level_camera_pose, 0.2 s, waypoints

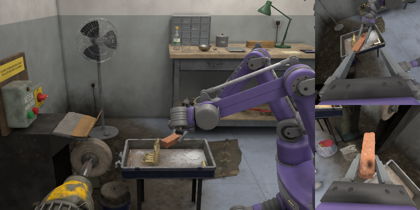R 93 681 1364, -61 57 -56, -75 -17 64, 40. L 107 550 1184, 11 57 81, 98 10 -20, 80. Camera 971, 0 34 94, 100 0 0
R523670591439557444425483564040 L527637546511557581598510480080

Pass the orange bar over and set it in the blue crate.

R531668588446557437418482554030 L528644554515564575594515468080
